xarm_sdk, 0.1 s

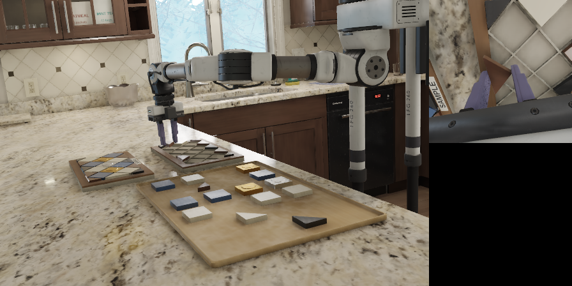R 648 -462 53, -1 0 -100, -100 -7 1, 34. Base. Camera 1201 925 348, -45 -87 -21, -88 48 -9
arm.set_servo_cartesian([648.3, -462.2, 53.5, 179.4, 0.2, -85.8])
arm.set_gripper_position(260)
base.move(0.0, 0.0, 0.0)

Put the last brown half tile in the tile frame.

arm.set_servo_cartesian([643.1, -481.0, 45.5, 179.8, -0.1, -95.3])
arm.set_gripper_position(217)
